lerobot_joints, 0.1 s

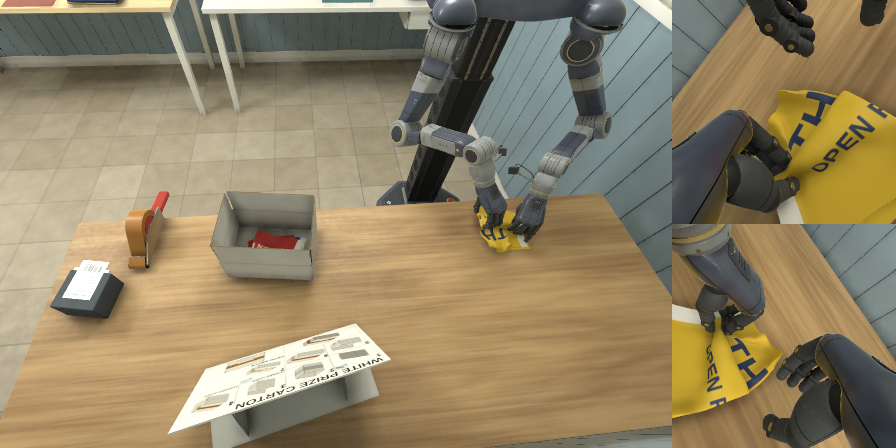R joints 35 19 -60 104 20 -76 -4, 455 -54 891, -1 0 -100, 82 57 -1, 40, tips 15 20 124, 21 74 125, 4 74 125, -13 75 121, -27 76 109. L joints 55 37 -101 97 19 -56 29, 458 78 817, -1 0 -100, -91 41 0, 1, tips 15 -35 125, 20 -51 126, 4 -51 125, -13 -47 122, -28 -90 109. Torso joints 631. Base. Camera 1020 -593 1745, -54 5 -84, 5 100 3
{"right_j1.pos": 34.8, "right_j2.pos": 19.0, "right_j3.pos": -60.0, "right_j4.pos": 104.3, "right_j5.pos": 20.4, "right_j6.pos": -76.4, "right_j7.pos": -3.7, "right_grip.pos": 41, "right_thumb_x.pos": 14.9, "right_thumb_y.pos": 19.5, "right_thumb_z.pos": 124.3, "right_index_x.pos": 20.9, "right_index_y.pos": 74.2, "right_index_z.pos": 125.4, "right_middle_x.pos": 3.8, "right_middle_y.pos": 74.2, "right_middle_z.pos": 125.2, "right_ring_x.pos": -12.5, "right_ring_y.pos": 74.8, "right_ring_z.pos": 121.5, "right_little_x.pos": -27.5, "right_little_y.pos": 76.2, "right_little_z.pos": 109.0, "left_j1.pos": 54.8, "left_j2.pos": 36.5, "left_j3.pos": -100.8, "left_j4.pos": 97.1, "left_j5.pos": 19.1, "left_j6.pos": -56.0, "left_j7.pos": 28.8, "left_grip.pos": 1, "left_thumb_x.pos": 14.9, "left_thumb_y.pos": -35.0, "left_thumb_z.pos": 124.6, "left_index_x.pos": 20.0, "left_index_y.pos": -51.2, "left_index_z.pos": 125.6, "left_middle_x.pos": 3.7, "left_middle_y.pos": -50.8, "left_middle_z.pos": 125.4, "left_ring_x.pos": -12.6, "left_ring_y.pos": -47.2, "left_ring_z.pos": 122.1, "left_little_x.pos": -28.2, "left_little_y.pos": -90.3, "left_little_z.pos": 108.9, "t1.pos": 631.1, "forward.pos": 0.0, "left.pos": 0.0, "turn_left.pos": 0.0}

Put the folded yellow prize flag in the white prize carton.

{"right_j1.pos": 32.3, "right_j2.pos": 17.5, "right_j3.pos": -60.6, "right_j4.pos": 102.6, "right_j5.pos": 15.8, "right_j6.pos": -73.9, "right_j7.pos": 0.9, "right_grip.pos": 41, "right_thumb_x.pos": 15.0, "right_thumb_y.pos": 19.2, "right_thumb_z.pos": 124.3, "right_index_x.pos": 20.9, "right_index_y.pos": 74.3, "right_index_z.pos": 125.4, "right_middle_x.pos": 3.9, "right_middle_y.pos": 74.2, "right_middle_z.pos": 125.2, "right_ring_x.pos": -12.5, "right_ring_y.pos": 74.9, "right_ring_z.pos": 121.4, "right_little_x.pos": -27.4, "right_little_y.pos": 75.9, "right_little_z.pos": 109.0, "left_j1.pos": 54.6, "left_j2.pos": 40.2, "left_j3.pos": -101.6, "left_j4.pos": 96.3, "left_j5.pos": 26.2, "left_j6.pos": -52.7, "left_j7.pos": 22.4, "left_grip.pos": 0, "left_thumb_x.pos": 16.1, "left_thumb_y.pos": -51.3, "left_thumb_z.pos": 118.9, "left_index_x.pos": 19.7, "left_index_y.pos": -41.5, "left_index_z.pos": 121.7, "left_middle_x.pos": 4.1, "left_middle_y.pos": -46.9, "left_middle_z.pos": 123.5, "left_ring_x.pos": -12.5, "left_ring_y.pos": -47.4, "left_ring_z.pos": 122.0, "left_little_x.pos": -27.9, "left_little_y.pos": -90.4, "left_little_z.pos": 109.0, "t1.pos": 631.1, "forward.pos": -0.1, "left.pos": 0.0, "turn_left.pos": 0.0}
